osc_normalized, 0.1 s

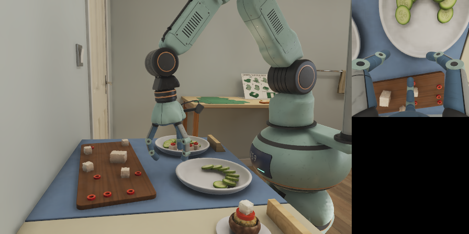R 413 133 71, -15 2 -99, 51 86 -6, 84, tips 0 -56 147, 40 23 147, -41 24 147. Base. Camera 525 780 309, -17 -96 -20, -98 17 3

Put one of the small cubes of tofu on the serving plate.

[0.053, 0.008, 0.000, 0.009, -0.025, 0.032, 0.08, 0.000, 0.020, 0.000, -0.020, -0.011, 0.000, 0.018, -0.011, 0.000, 0.000, 0.000, 0.000]
